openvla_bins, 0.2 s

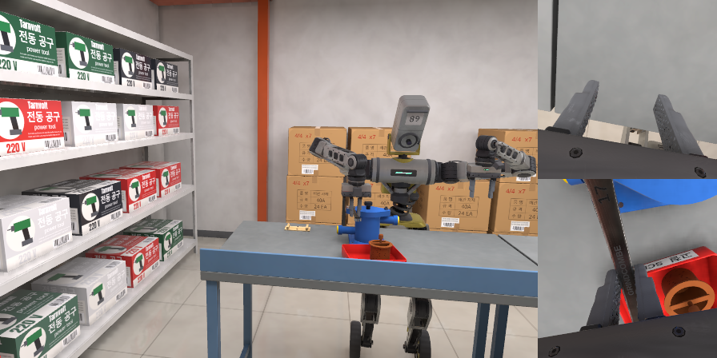R 344 138 1514, -1 98 17, 100 2 -10, 16. L 858 64 1533, -1 99 17, -99 -3 15, 60. Base. Camera 1384, 1 -99 -17

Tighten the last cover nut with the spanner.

115 127 130 127 156 133 1 128 128 128 128 128 128 138 128 128 128
